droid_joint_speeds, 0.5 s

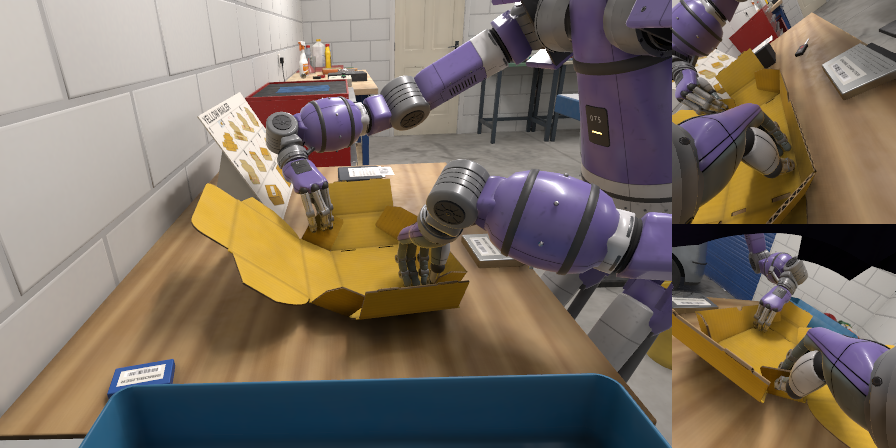R joints 76 21 -40 45 94 -92 -87, 531 -112 862, -17 23 -96, -13 96 25, 0, tips 16 40 124, 22 51 125, 8 51 125, -12 50 122. L joints 42 36 -36 108 67 -74 -46, 394 86 818, 1 0 -100, -9 100 0, 13, tips 15 -33 125, 21 -61 126, 4 -61 125, -12 -61 122. Torso joints 456. Base. Camera 650 695 1210, -16 -90 -39, -98 19 -4

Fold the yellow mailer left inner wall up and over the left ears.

[-0.47, 0.40, 0.00, 1.31, -0.44, 0.61, 0.57, 1.00, 0.000, 0.000, 0.000, 0.001, 0.000, 0.002, 0.001, -0.004, -0.002, 0.000, 0.000, 0.000, 0.00, 0.00, 0.00, 0.00, 0.00, 0.00, 0.00, 0.87, 0.000, -0.002, -0.001, 0.000, 0.003, 0.000, 0.000, 0.000, 0.000, 0.000, 0.000, 0.000, 0.000, 0.000, 0.000, 0.000]
